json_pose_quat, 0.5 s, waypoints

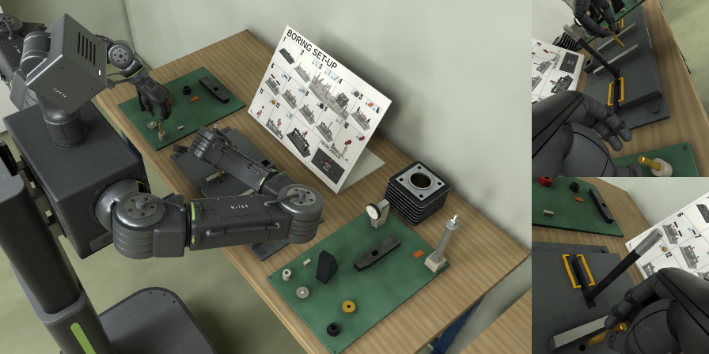R 391 34 97, -1 4 -100, 82 57 1, 0, tips 12 32 104, 19 44 105, 5 46 105, -8 35 50, -18 34 45. L 356 302 93, 0 1 -100, -42 91 1, 22, tips 13 -22 104, 20 -57 105, 5 -56 106, -8 -34 55, -18 -33 50. Base. Camera -94 -800 1162, 40 52 -76, 79 -61 0
{"right": {"position": [0.391, 0.034, 0.097], "rotation": [0.013, -0.462, -0.887, -0.013], "gripper": 0.000, "thumb": [0.012, 0.032, 0.104], "index": [0.019, 0.044, 0.105], "middle": [0.005, 0.046, 0.105], "ring": [-0.008, 0.035, 0.050], "little": [-0.018, 0.034, 0.045]}, "left": {"position": [0.356, 0.302, 0.093], "rotation": [0.000, 0.216, -0.976, -0.004], "gripper": 0.022, "thumb": [0.013, -0.022, 0.104], "index": [0.020, -0.057, 0.105], "middle": [0.005, -0.056, 0.106], "ring": [-0.008, -0.034, 0.055], "little": [-0.018, -0.033, 0.050]}, "base": [0.000, 0.000, 0.000]}

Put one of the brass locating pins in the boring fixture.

{"right": {"position": [0.391, 0.034, 0.087], "rotation": [0.013, -0.463, -0.886, -0.014], "thumb": [0.013, 0.036, 0.103], "index": [0.019, 0.043, 0.104], "middle": [0.006, 0.045, 0.104], "little": [-0.018, 0.033, 0.046]}, "left": {"position": [0.356, 0.301, 0.093], "rotation": [0.001, 0.223, -0.975, -0.004], "middle": [0.005, -0.056, 0.105], "little": [-0.018, -0.033, 0.049]}}
